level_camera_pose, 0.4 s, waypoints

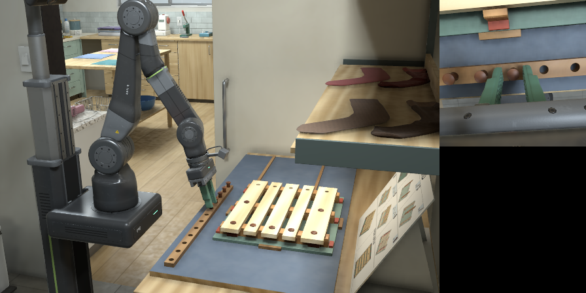R -38 636 1439, 25 97 -8, -30 0 -95, 27. Base. Camera 685, -1 30 95, 100 2 0
R490659610525597492470500405027 B500500500

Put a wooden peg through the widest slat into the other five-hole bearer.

R491659610525597492470500405000
